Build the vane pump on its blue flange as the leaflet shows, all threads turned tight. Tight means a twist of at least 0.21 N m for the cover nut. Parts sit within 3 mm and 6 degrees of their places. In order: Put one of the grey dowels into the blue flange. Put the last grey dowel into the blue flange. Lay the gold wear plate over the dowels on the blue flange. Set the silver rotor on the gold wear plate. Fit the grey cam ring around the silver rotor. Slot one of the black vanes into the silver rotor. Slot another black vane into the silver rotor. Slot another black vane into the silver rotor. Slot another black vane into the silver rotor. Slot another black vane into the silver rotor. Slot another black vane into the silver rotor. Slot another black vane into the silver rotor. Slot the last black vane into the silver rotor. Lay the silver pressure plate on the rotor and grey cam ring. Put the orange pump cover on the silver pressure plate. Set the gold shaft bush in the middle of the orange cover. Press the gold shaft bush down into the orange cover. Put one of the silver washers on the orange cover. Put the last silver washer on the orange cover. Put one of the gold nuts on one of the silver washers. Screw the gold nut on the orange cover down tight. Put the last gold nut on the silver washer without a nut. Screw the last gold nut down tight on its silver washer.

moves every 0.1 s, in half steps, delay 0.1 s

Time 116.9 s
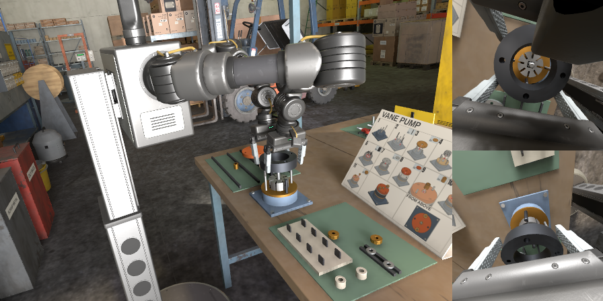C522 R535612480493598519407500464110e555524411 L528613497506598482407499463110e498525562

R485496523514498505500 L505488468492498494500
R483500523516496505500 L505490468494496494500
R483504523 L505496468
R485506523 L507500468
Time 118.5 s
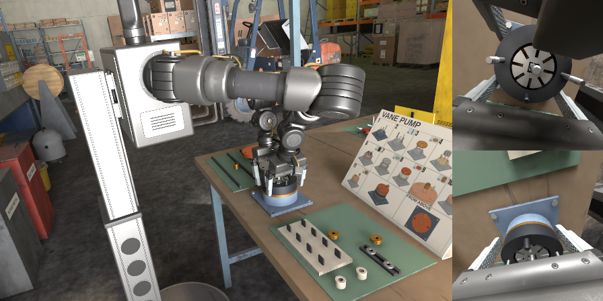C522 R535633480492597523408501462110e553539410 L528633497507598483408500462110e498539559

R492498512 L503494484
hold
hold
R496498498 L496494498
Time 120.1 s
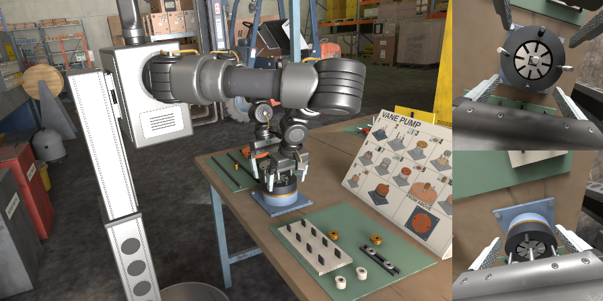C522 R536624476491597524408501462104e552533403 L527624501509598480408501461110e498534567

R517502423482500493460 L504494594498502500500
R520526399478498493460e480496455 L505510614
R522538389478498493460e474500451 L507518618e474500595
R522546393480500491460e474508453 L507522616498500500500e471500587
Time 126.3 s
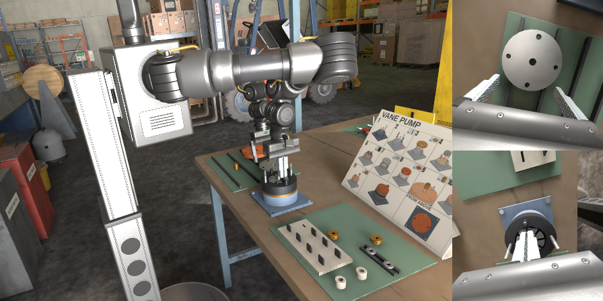C522 R534621482500600500407500463003e559525434 L530639560509597477407500463110e482539609

R498518500
R500526500
R500524500
R500516500
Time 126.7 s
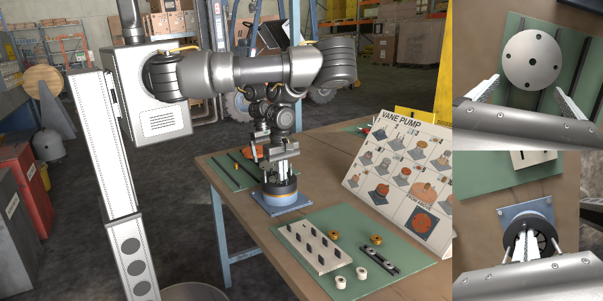C522 R534626482500600500407500463003e559529434 L530639560509597477407500463110e482539609

R500506500500500500511
hold
hold
hold
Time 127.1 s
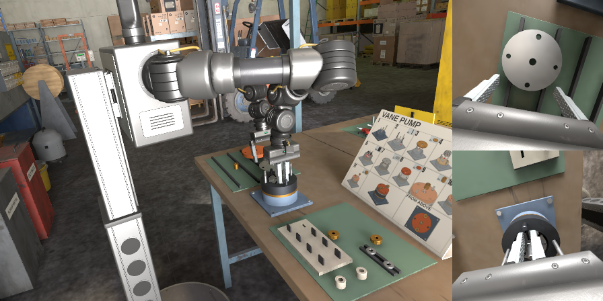C522 R534626482500600500407500463014e559529434 L530639560509597477407500463110e482539609

hold
hold
R500482500
R498468498
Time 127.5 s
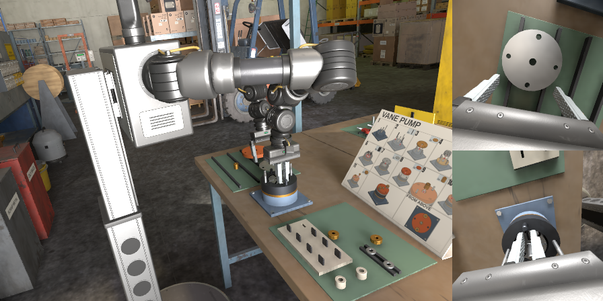C522 R534626482500600500407500463014e559529434 L530639560509597477407500463110e482539609

R498460490e498464490
R497466474500500500504
R496476442
R496492412
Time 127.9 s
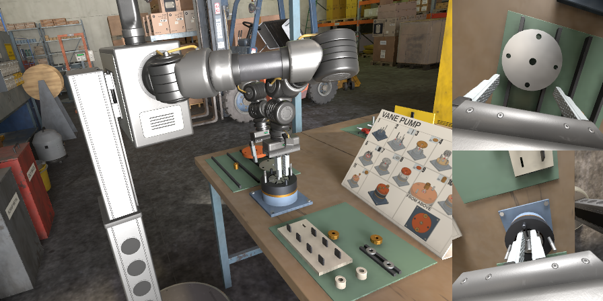C522 R534619479500600500407500463015e559523432 L530639560509597477407500463110e482540609

R492508392 L500500498
R493518386
R492528388
R492540394e447528382
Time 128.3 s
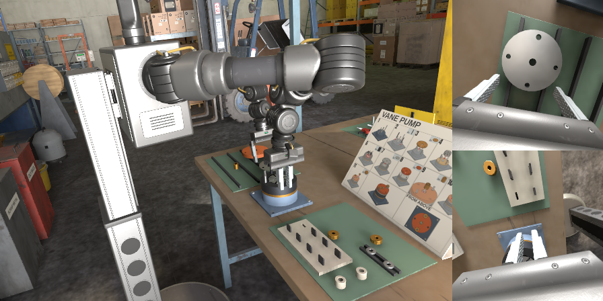C522 R533621457500600501407500463018e554525410 L530639560509597477407500463110e482540609

R492556408e448534400
R495568424e453538426
R498562454
R501546480
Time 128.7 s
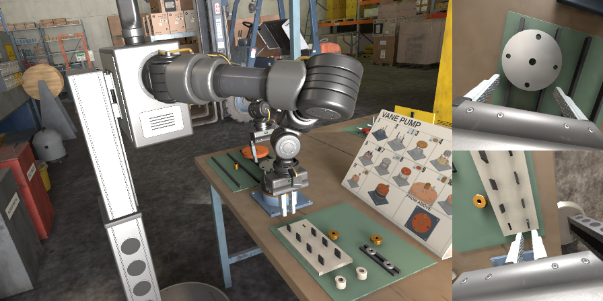C522 R531632439500600500407500463018e544532389 L530639560509597477407500463110e481540609

R500526496
hold
hold
hold
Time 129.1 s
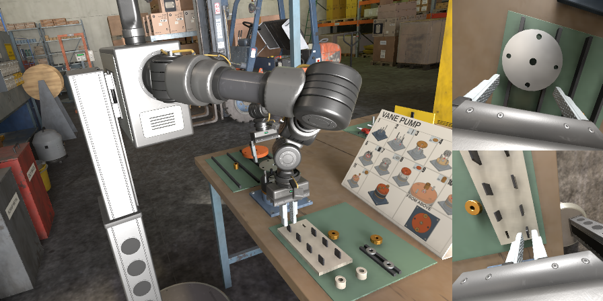C522 R531637438500600500407500463018e542535387 L530639560509597477407500463110e482540609

hold
R500504502
R500510502500498500500
R500514502
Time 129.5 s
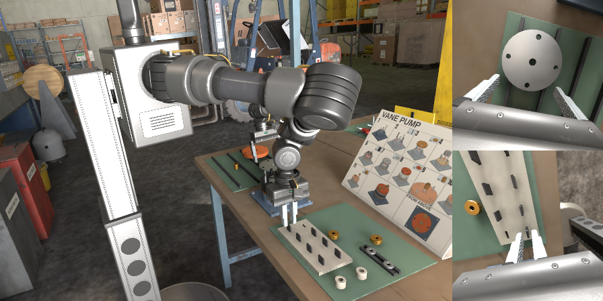C522 R531638438500600500407500463018e542535387 L530639560509597477407500463110e482540609

R500514500
hold
hold
hold
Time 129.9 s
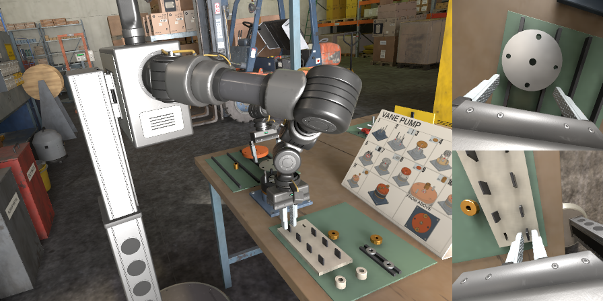C522 R531640438500600500407500462018e543537388 L530639560509597477407500463110e482540609

R498500500500500500482
hold
R500500500
hold
hold
